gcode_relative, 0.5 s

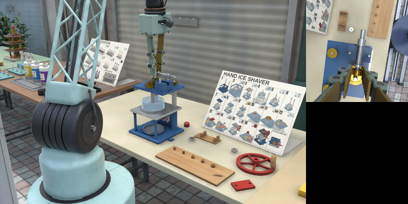R 278 -613 324, 0 0 -100, 0 100 0, 27. Base. Camera -679 415 686, 65 -68 -35, -73 -68 -3

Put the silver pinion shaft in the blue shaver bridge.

G91 G1 X-0.3 Y-0.3 Z-9.7 A0.1 B0.3 C0.2 S0.3
